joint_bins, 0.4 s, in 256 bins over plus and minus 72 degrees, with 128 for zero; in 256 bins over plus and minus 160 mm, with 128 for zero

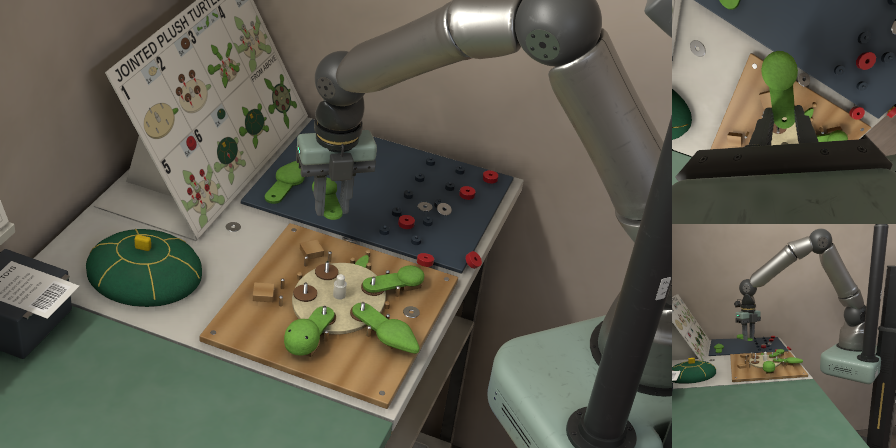R joints -58 29 -23 103 14 51 39, 430 327 87, 1 0 -100, -18 -98 0, 27. Torso joints 453. Base. Camera -821 904 1104, 72 -34 -61, -38 -92 6

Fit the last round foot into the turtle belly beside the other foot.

122 126 134 136 125 121 125 0 128 128 128 128
